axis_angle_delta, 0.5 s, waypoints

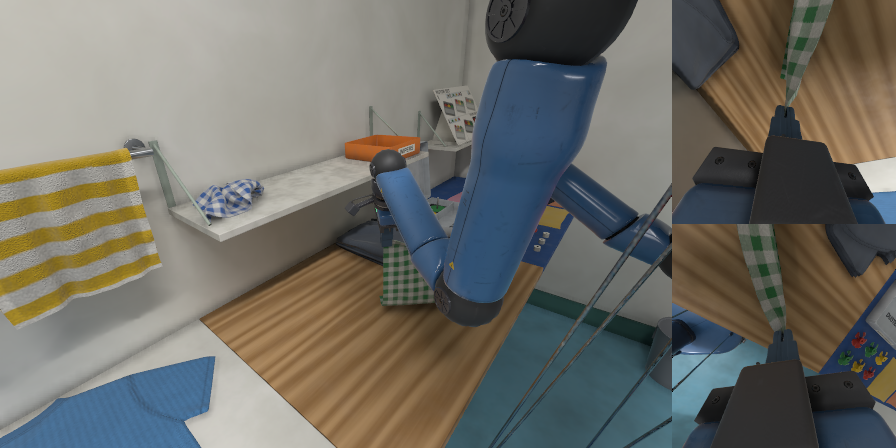R 430 -64 1020, 31 10 -95, 93 -22 28, 2. L 490 200 1020, 26 -10 -96, -93 22 -28, 2. Base. Camera -195 502 1408, 89 -22 -41, -27 -96 -6

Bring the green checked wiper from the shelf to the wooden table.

right position: -9.3 2.1 -10.5; rotation: 0.00 1.00 0.01 9.3; gripper: 0.1
left position: -9.4 2.2 -10.5; rotation: 0.00 1.00 -0.01 9.5; gripper: 0.0
base: 0.0 0.0 0.0
